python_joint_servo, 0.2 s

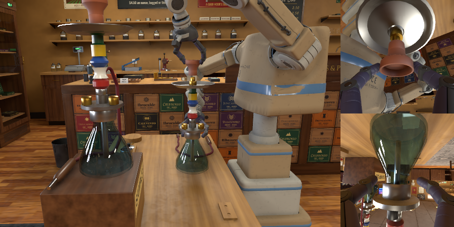R joints 71 34 -116 114 4 -11 -30, 319 19 130, 16 87 -46, -98 18 0, 68, tips 0 -43 146, 0 42 146. L joints 129 25 -96 90 -67 60 -34, 332 76 442, -29 -49 -82, 86 -51 0, 50, tips 0 32 145, 0 -34 146. Torso joints 438. Base. Camera 444 1052 462, -3 -97 -22, -100 3 -1
right.servo_j([1.232, 0.602, -2.031, 1.991, 0.072, -0.192, -0.527])
right.gripper.move(0.068)
right.move_thumb(0.000, -0.043, 0.146)
right.move_index(0.000, 0.042, 0.146)
left.servo_j([2.259, 0.438, -1.672, 1.578, -1.173, 1.046, -0.597])
left.gripper.move(0.050)
left.move_thumb(0.000, 0.032, 0.145)
left.move_index(0.000, -0.034, 0.146)
torso.move(0.438)
base.move(0.000, 0.000, 0.000)

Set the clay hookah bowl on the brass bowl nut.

right.move_thumb(0.000, -0.042, 0.146)
left.servo_j([2.241, 0.448, -1.664, 1.599, -1.165, 1.024, -0.586])
left.gripper.move(0.035)
left.move_thumb(0.000, -0.006, 0.129)
left.move_index(0.000, 0.020, 0.117)
